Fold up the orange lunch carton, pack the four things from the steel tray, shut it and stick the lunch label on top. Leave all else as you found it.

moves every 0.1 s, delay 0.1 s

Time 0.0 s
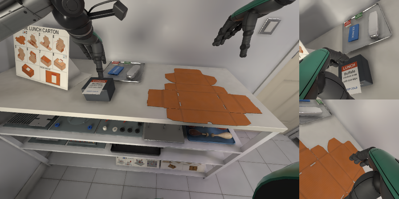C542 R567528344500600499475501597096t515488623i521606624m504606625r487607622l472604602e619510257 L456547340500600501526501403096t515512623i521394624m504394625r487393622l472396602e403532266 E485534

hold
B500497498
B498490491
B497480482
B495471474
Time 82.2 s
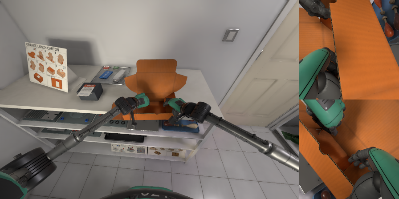C545 R528621342491597524454475585090t515494624i521599625m504599625r487599622l472598605e609577255 L485624364476572565407503463000t517460606i519446608m506454561r490457556l478458551e414592267 E503543

R510502499503484494500
R509501501503485494500t500506500i500496500m500496500r500498500l500496502
R507500504503485494500t500507500i500495500m500495500r501499500l500495502
R506501506504485494500t500506500i500495500m500495500
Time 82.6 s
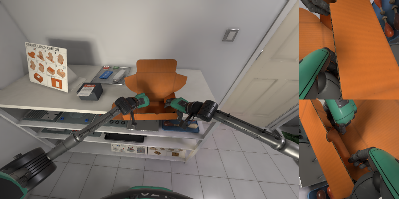C545 R532621341494596526436476573084t515498624i521597625m504597625r487600621l472596606e612572255 L485624364476572565407503463000t517460606i519446608m506454561r490457556l478458551e414592267 E503543

R505501507505485493500t500505500i500495500m500495500l500497501
R504501508505485493500i500499500m500499500r500499500l500497501
R504500509505485493500t500509501i500497501m500498501r500498500l500498501
R504500509505485493500m500499501
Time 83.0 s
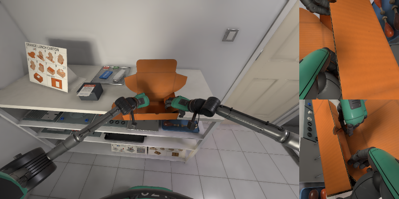C545 R533621344497595532419479554074t515504624i521592625m504594625r488599621l472592608e614567258 L485624364476572565407503463000t517460606i519446608m506454561r490457556l478458551e414592267 E503543

R504500509505485493500t500508500i500496500m500497500l500498501
R503500509505485494500r500498500
R502501509506487494500i500496500m500497500l500497501
R501503509508488495500t500503500i500495500m500496500l500496500
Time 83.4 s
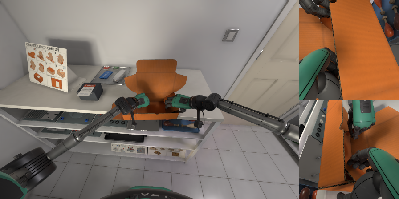C545 R535621348498591540406484531063t515513624i521590626m504591625r488596621l472589609e613563262 L485624364476572565407503463000t517460606i519446608m506454561r490457556l478458551e414592267 E503543

R501503510508488495500t500504500i499494500m500496500r500498500l500496500
R502503510508488495500m500497500l500497500
R502503510508488495500t500504500i499494500m500497500l500498500
R501503511509488495500m500497500r500498500l500498500e497500505
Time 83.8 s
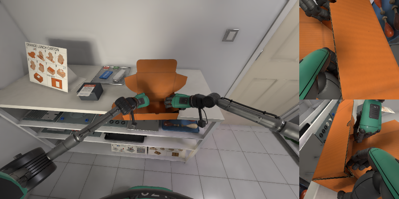C545 R535621351496587550402487514056t515516624i521588625m504587625r488594621l472585609e613563263 L485624364476572565407503463000t517460606i519446608m506454561r490457556l478458551e414592267 E503543

R501504511509489495500i500494500
R502504510507490495500l500499500
R502503507504494497500r500498500
hold
